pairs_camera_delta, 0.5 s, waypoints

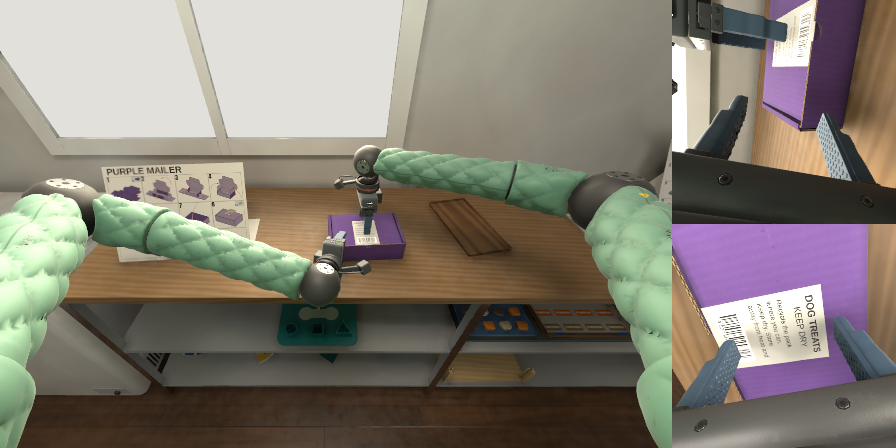R 93 -8 865, 1 79 61, -7 -61 79, 86. L 14 64 746, 23 -29 93, -9 94 32, 65. Base. Head 0 40. Camera 1479, 0 -76 -65

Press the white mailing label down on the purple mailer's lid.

R: position x=-4 y=-10 z=+41 rotation rx=-3.8 ry=+0.4 rz=+0.5 | L: position x=-56 y=-24 z=-33 rotation rx=+0.4 ry=-0.1 rz=-0.1 grip=+45 | base forward=+0 left=+0 turn_left=-0.1 | head pan=+0.2 tilt=+0.0
